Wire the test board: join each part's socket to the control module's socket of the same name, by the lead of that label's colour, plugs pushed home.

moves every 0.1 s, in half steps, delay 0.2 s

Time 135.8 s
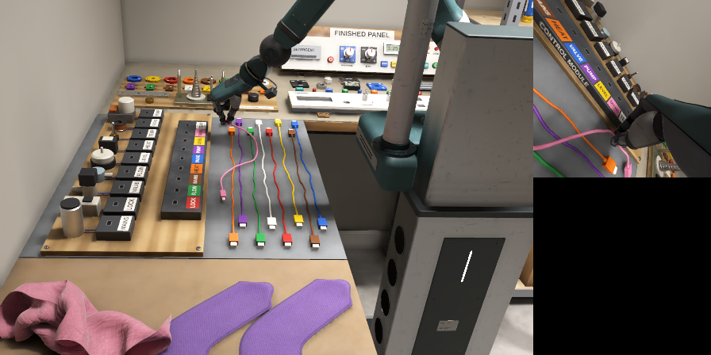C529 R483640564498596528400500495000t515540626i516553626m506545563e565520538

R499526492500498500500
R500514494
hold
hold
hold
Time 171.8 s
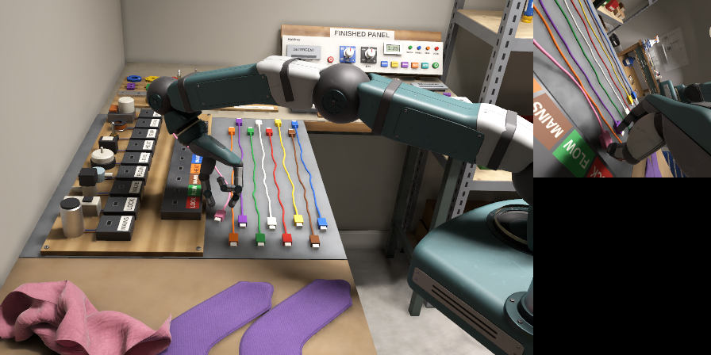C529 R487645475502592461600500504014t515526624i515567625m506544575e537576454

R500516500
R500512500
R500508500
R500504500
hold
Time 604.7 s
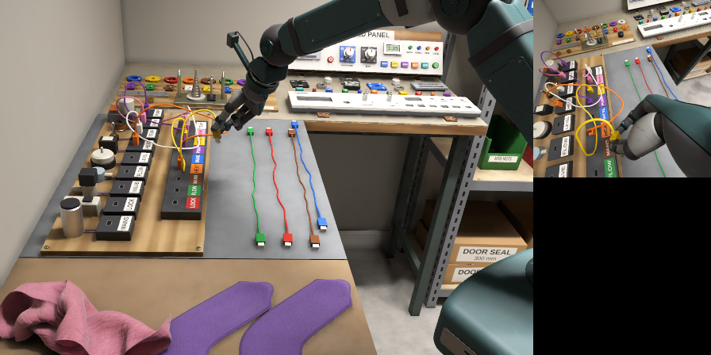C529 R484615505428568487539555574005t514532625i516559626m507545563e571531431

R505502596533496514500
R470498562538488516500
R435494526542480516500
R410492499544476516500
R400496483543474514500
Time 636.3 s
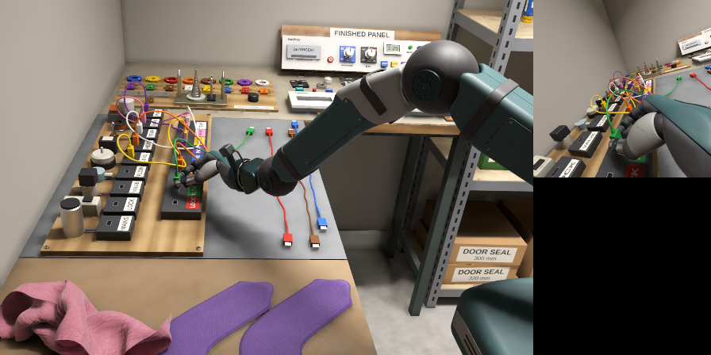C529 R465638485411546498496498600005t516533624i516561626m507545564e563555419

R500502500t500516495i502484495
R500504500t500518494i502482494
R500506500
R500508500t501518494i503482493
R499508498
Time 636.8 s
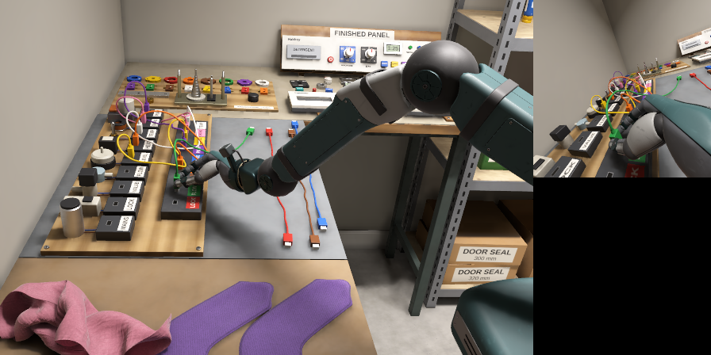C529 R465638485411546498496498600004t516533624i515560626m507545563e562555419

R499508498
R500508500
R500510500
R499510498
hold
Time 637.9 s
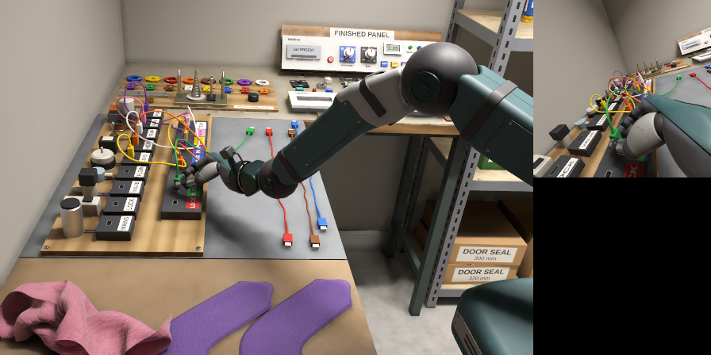C529 R465638485411546498496498600005t516533624i515561626m507545563e562555419

Rt500495500i500506500m500500502
R500496500m500497504
R500488500t499498500i500502500m499499507
R498480501m499500506
R498478501m500501505
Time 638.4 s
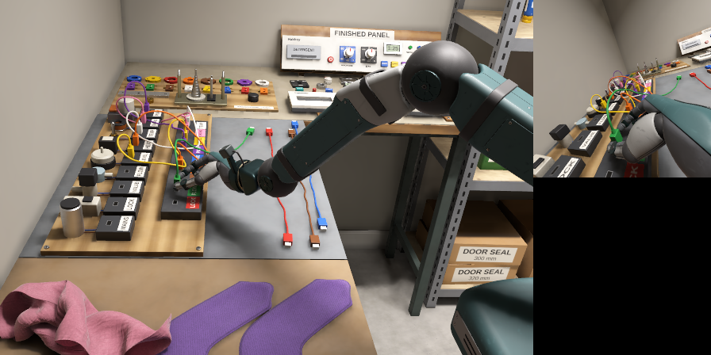C529 R465638485412547498496498600013t516527624i515567626m507543566e562555419

R498478501m500499503
R498486501m500500502
Rm500500502
hold
Rm500501502
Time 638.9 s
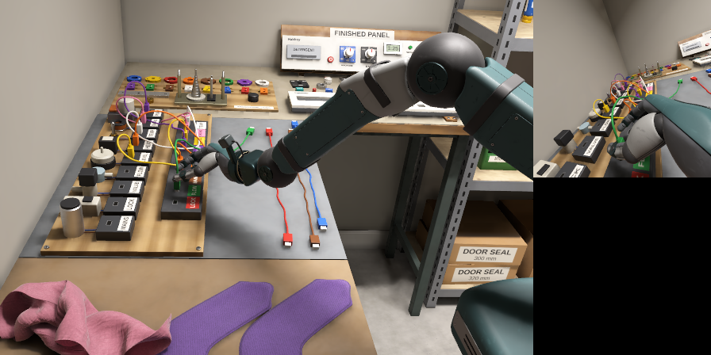C529 R464633485412547498496498600013t515527624i515567626m506543572e563552418

Rt500505500i501493500
hold
Rt500505500i501493500
Rt500505500i500494500
Rt500504500
Rt500505500i500497499
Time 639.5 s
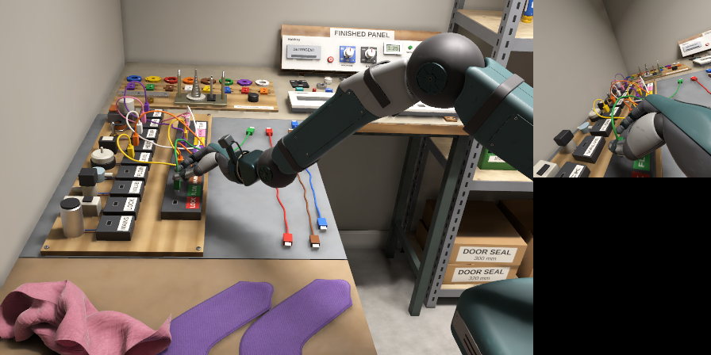C529 R464633485412547498496498600005t515532624i516560626m506544574e563552418

Rt500504499i501495498
Rt500502500i500500499
Ri500501500
hold
Rt500505498i501495499m500500499
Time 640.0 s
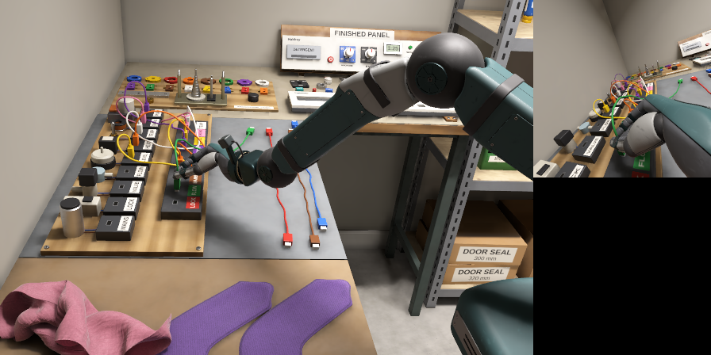C529 R464633485412547498496498600000t516537624i516556625m506544574e563552418

R500504500t499500500i500500501m500499500
R499506498
R499510498m500500501
R500514500
R500518500
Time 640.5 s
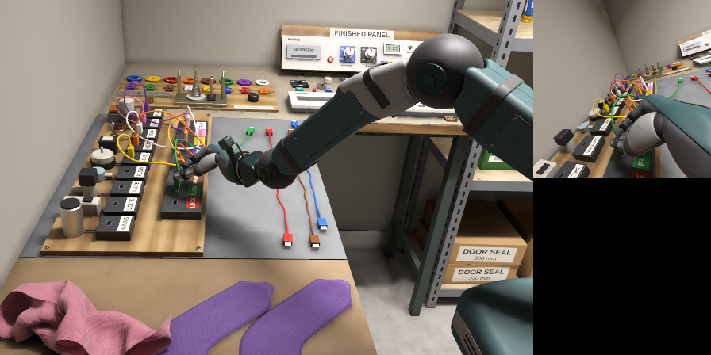C529 R464634485411546497496498600000t515537624i516557626m506543574e563552418

R500522500i499500499
R500526500i499500499
R500530500
R502526499t496500500
R501528497
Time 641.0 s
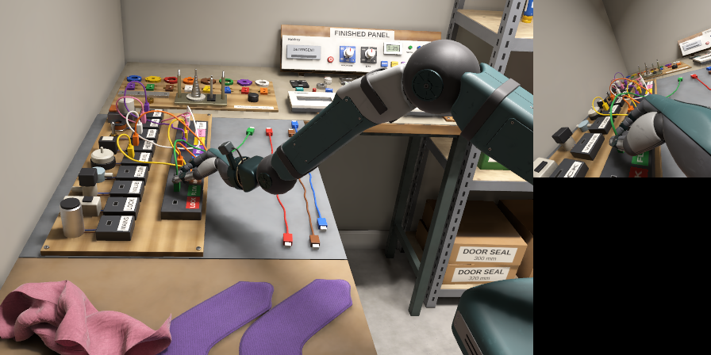C529 R464636485411545498496497600000t518537625i516557625m506544575e562555419

R500528500t495500500
hold
R500522500t494500499
R500516500
R500506500t493500499
R502498499
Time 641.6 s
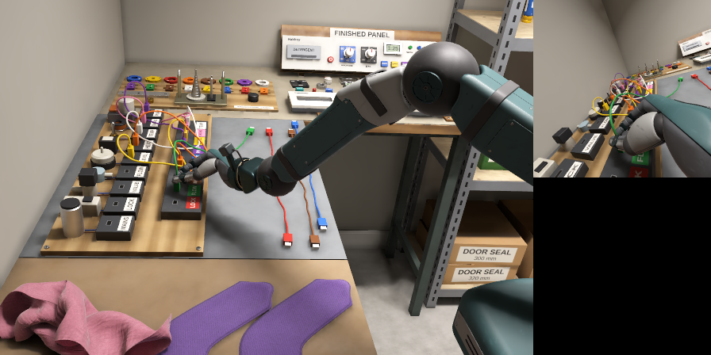C529 R464636485411545498496497600000t517537624i516557625m506544575e562555419

R502498499i499499500
Rt494500500
Rt495500500
hold
Rt496493500i498505500
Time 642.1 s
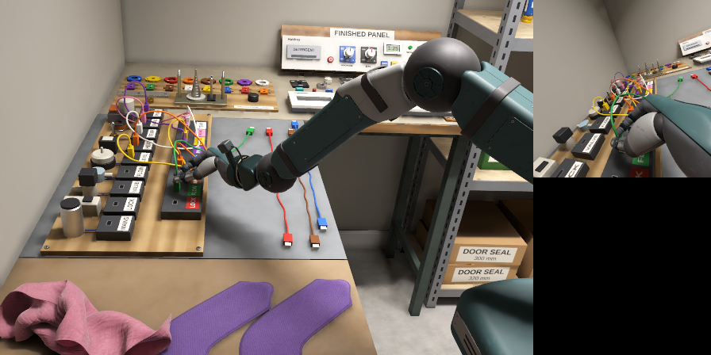C529 R464636485411546497496498600000t514537624i516557626m506544575e563554419

Rt496488500i497510499
R500500500t497487500i498509500
Rt500492500i499505500
R500496500t503499500i500501500
R502496499t504503500
R500496500
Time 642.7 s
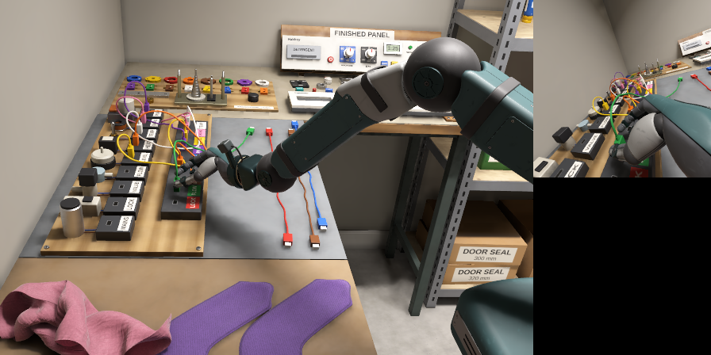C529 R464636485412547497496498600015t511525624i515566626m506544575e563553419

R500496500
hold
hold
hold
R506496500t500499500i500502500
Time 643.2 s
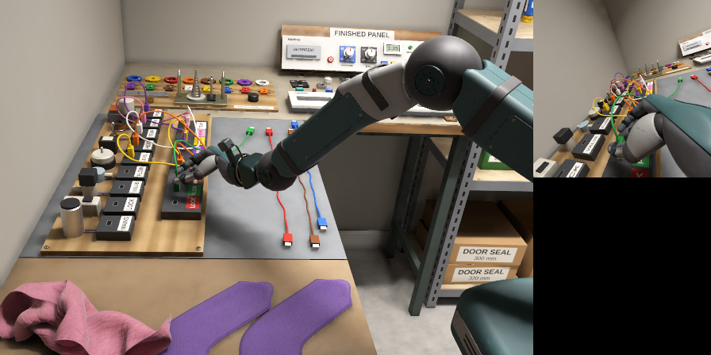C529 R464635485412547497496498600012t515528624i515566625m506544575e563553418

R513490500
R522482501500502500500
R530474500
R544456499500504500500
R557440494500504500500
R568420488500506500500
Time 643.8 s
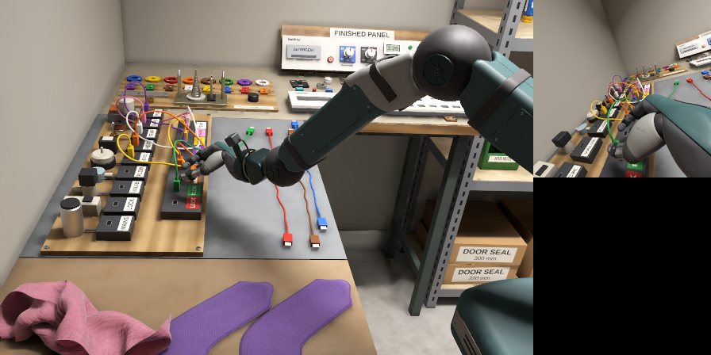C529 R470630485412547499498498600014t515527624i515567625m506544575e567545417

R571408485503504497500
R567414490514496480500
R557432498527488462500
R538464510533480452500
R521488516535474445500
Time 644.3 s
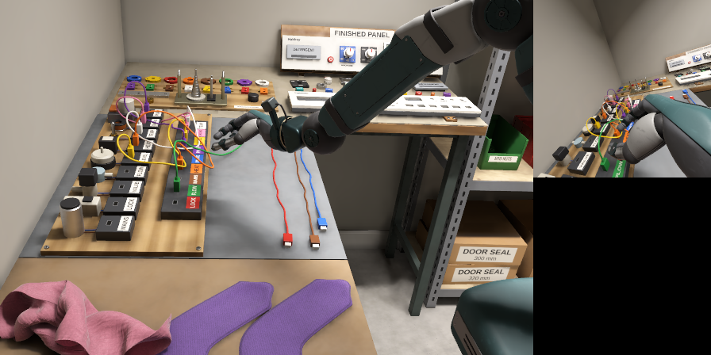C529 R488609483416555504498490600014t515527624i515567625m506544575e582524409

R513500519537470444500
R513502519537468444500
R514502520535466445500
R514502520534466447500
R513504519534462447500
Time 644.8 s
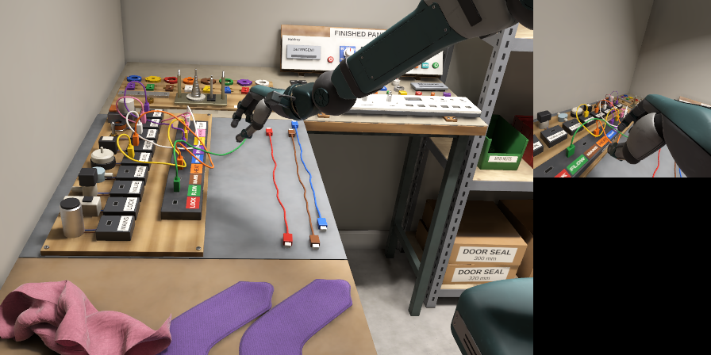C529 R495608488451587511462468587014t515527624i515567625m506544575e585522408

R514504516532460448500
R514504516530460448500
R514506516530458448500
R515506518531456450500
R515508518530456453500
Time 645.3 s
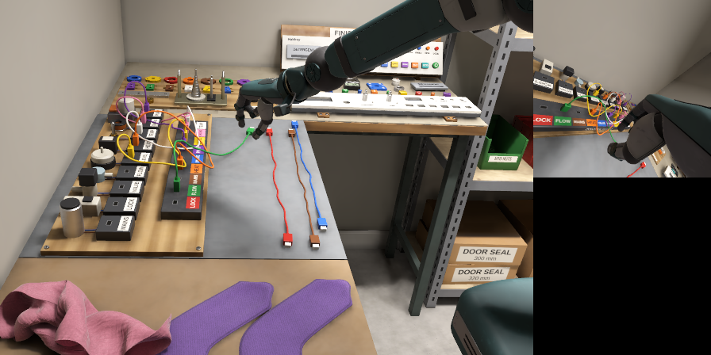C529 R500610493490595528421475556014t515527624i515567625m506544575e584524410

R514508514523460459500
R510504511516470469500
R507502506508484482500
R503500503504494494500
R502500499
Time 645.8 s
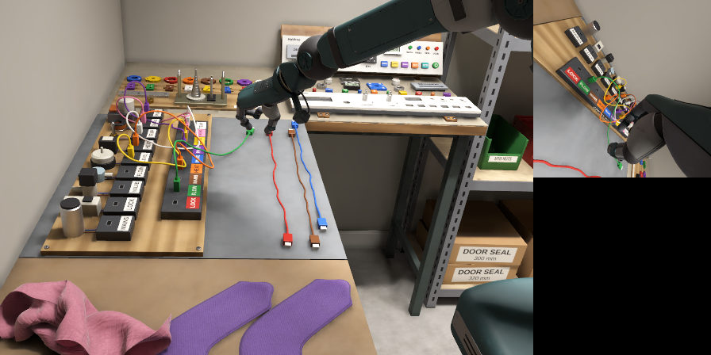C529 R504611497510588547403498524014t515527624i515567625m506544575e583526412

hold
hold
B506500500
B516500500
B528500500
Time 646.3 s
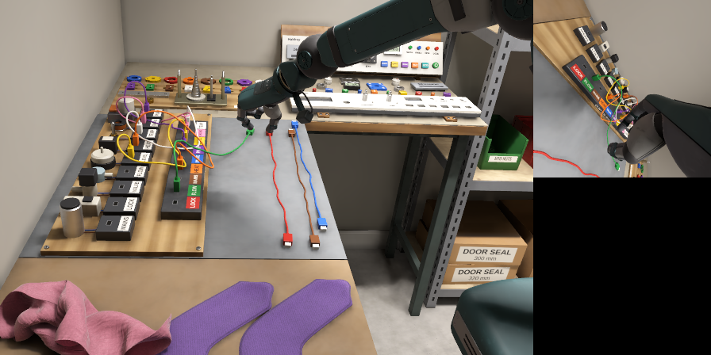C529 R504611498510586549402500521014t515527624i515567625m506544575e583526413

B538500500
B548500500
B555500500
B561500500
B564500500
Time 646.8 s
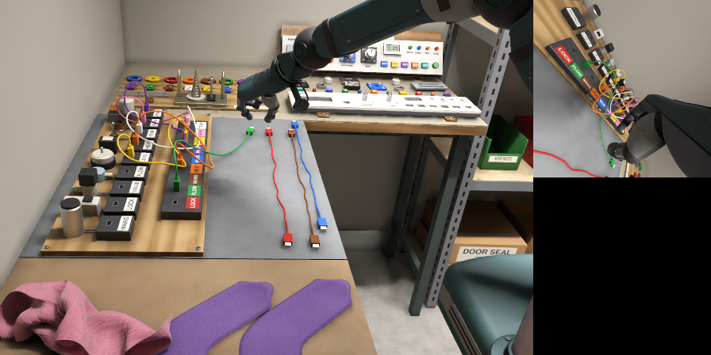C529 R503611513510586549402500521014t515527624i515567625m506544575e582526428

B567500500
B567500500
B564500500
B559500500
B553500500
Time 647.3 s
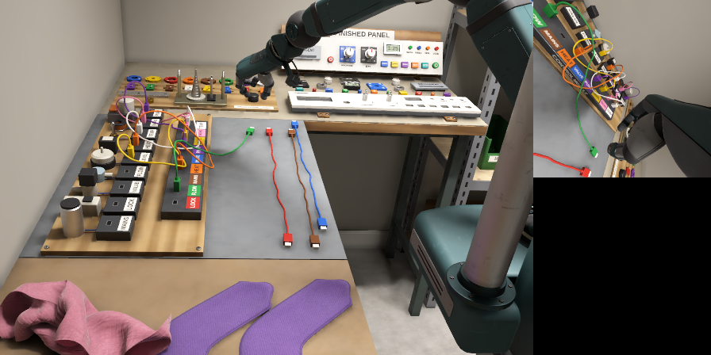C529 R501611552510586549402500521014t515527624i515567625m506544575e579526469

B545500500
B535500500
B524500500
B513500500
hold
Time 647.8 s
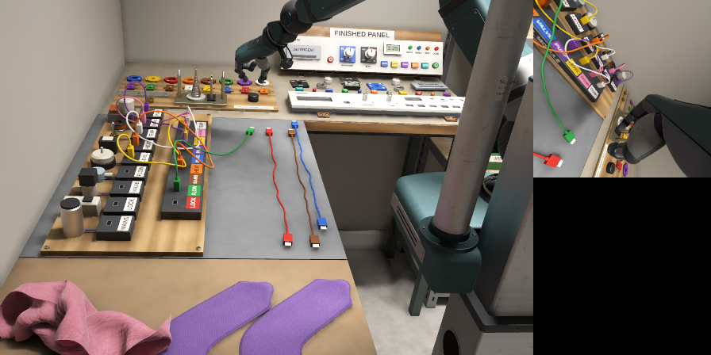C529 R499611575510587549402500521014t515527624i515567625m506544575e578526489

hold
hold
hold
hold
R501550502
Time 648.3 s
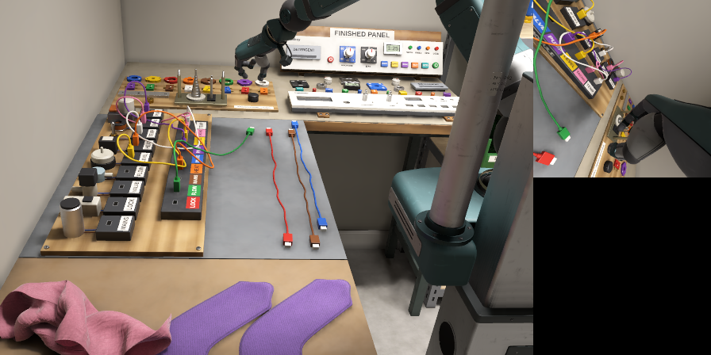C529 R499611578510586549402500521014t515527624i515567625m506544575e578526492

R500600504
R500624506
R500612506
R503570501500500500500
R500524500
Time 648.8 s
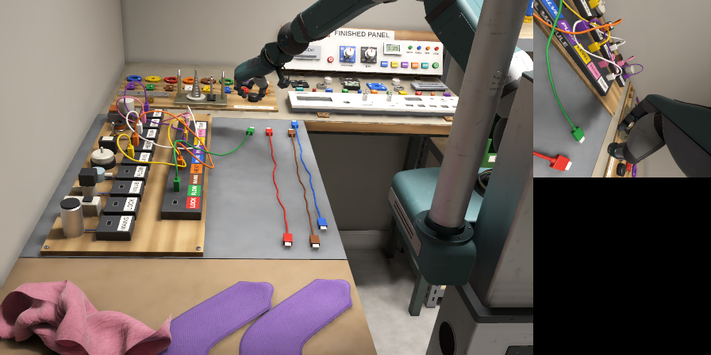C529 R499631579511587549402500521014t515527624i515567625m506544575e572535499

hold
hold
hold
R499510498
R500522494
